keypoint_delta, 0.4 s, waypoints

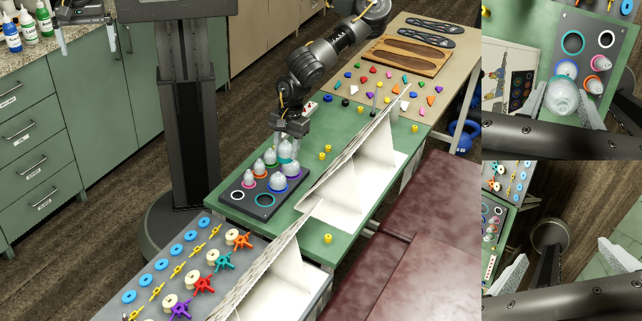R -400 633 1219, 0 100 0, -99 0 -12, 110. L 107 972 1208, -8 99 -11, -82 -1 57, 47. Base. Camera 1125, -2 64 77, 100 2 0

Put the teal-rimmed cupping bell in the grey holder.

R500500500 L447547446509501494490501507 B500500500
